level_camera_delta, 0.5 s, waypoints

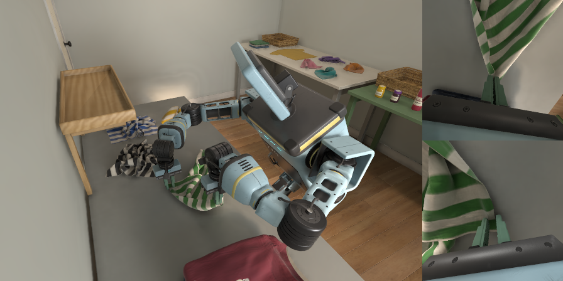R -183 798 822, 3 100 1, -91 4 -40, 16. L 25 691 636, 0 100 1, 89 0 45, 2. Base. Camera 1611, 0 56 83, 100 0 0

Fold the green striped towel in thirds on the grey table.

R504506503500500500490 L499500500500500500498 B500500500
